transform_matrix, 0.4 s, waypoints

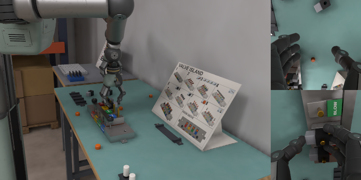R 406 12 94, 0 0 -100, -95 -32 0, 43, tips 0 -29 145, 23 23 146, 0 32 147, -23 23 146. L 399 285 154, 0 0 -100, 94 34 0, 64, tips 0 42 145, 23 -40 147, 0 -40 147, -23 -40 147. Base. Camera 399 -1098 534, 10 94 -32, 100 -9 4
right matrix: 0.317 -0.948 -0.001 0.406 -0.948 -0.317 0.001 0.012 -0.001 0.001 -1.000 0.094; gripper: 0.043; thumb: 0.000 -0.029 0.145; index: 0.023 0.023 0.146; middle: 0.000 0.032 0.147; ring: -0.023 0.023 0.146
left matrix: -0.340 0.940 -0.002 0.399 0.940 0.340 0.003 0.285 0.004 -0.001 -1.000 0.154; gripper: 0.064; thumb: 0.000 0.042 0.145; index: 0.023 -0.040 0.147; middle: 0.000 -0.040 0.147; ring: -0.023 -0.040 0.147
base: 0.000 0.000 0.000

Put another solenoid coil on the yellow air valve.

right matrix: 0.316 -0.949 -0.001 0.406 -0.949 -0.316 0.001 0.012 -0.002 0.001 -1.000 0.094; gripper: 0.029; thumb: 0.000 -0.027 0.145; index: 0.023 0.024 0.146; middle: 0.000 0.030 0.146; ring: -0.023 0.024 0.146
left matrix: -0.389 0.921 -0.003 0.397 0.921 0.389 0.002 0.292 0.003 -0.002 -1.000 0.148; gripper: 0.065; ring: -0.023 -0.039 0.147
